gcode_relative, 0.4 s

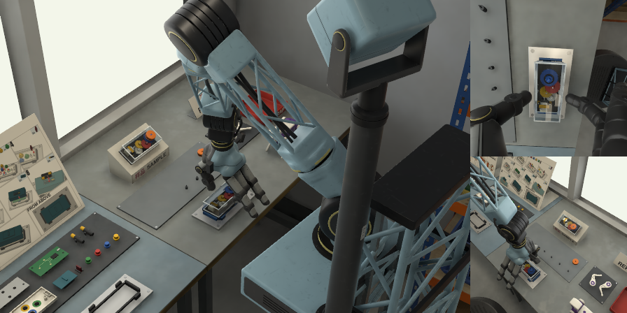R 520 -79 857, 1 -4 -100, -99 -12 -1, 62, tips 0 -43 169, 30 120 161, 0 42 171, -30 123 158. Camera -540 1043 2237, 52 -57 -63, -73 -68 1

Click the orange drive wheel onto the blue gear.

G91 G1 X37.3 Y-23.1 Z24.1 A0.7 B-0.1 C2.3 S36.6
M100 (thumb) 0.0 10.8 -8.7
M100 (middle) 0.0 -14.4 -9.6
